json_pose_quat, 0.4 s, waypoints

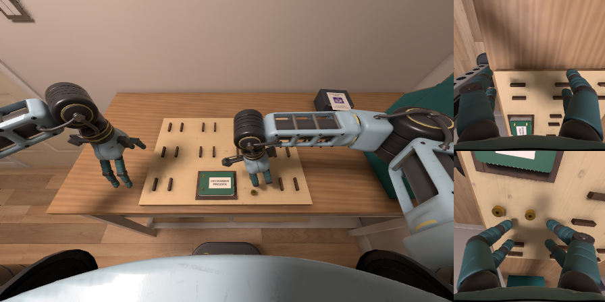R 361 -103 63, 3 -26 -96, 99 14 -1, 51, tips 19 -33 131, 19 34 132, -19 35 132, -19 -35 131. L 367 293 110, 0 0 -100, 100 -1 0, 112, tips 19 65 131, 19 -65 131, -19 -66 131, -19 65 131. Base. Head 0 56. Camera 124 1 540, 56 0 -83, 0 -100 0
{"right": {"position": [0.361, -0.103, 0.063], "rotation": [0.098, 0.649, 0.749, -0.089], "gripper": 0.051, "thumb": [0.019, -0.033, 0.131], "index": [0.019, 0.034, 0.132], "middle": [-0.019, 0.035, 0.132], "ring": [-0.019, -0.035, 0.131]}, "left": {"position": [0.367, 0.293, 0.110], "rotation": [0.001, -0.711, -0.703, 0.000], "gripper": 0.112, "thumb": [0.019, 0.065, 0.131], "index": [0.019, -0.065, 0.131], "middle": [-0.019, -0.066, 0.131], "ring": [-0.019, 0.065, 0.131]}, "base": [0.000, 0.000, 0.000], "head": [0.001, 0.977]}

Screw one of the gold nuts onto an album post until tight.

{"right": {"position": [0.363, -0.102, 0.042], "gripper": 0.014, "thumb": [0.019, -0.014, 0.131], "index": [0.019, 0.014, 0.132], "middle": [-0.019, 0.014, 0.131], "ring": [-0.019, -0.015, 0.131]}, "left": {"position": [0.367, 0.294, 0.110], "rotation": [-0.002, -0.708, -0.706, -0.003], "ring": [-0.019, 0.066, 0.131]}}
